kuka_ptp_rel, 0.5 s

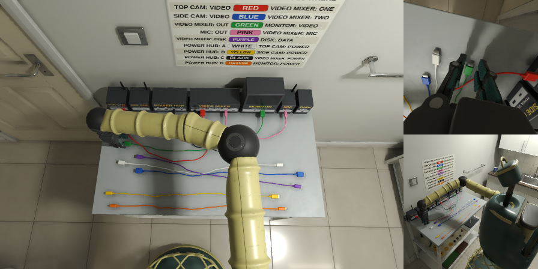R joints 98 4 72 83 -80 -74 -5, 735 215 43, 1 -1 -100, 99 -15 1, 29. Torso joints 613. Base. Camera 371 -115 1119, 33 -1 -94, -4 -100 0

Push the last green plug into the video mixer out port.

PTP_REL {A1 -0.75, A2 -0.13, A3 -1.40, A4 -0.07, A5 -0.50, A6 1.57, A7 0.06}
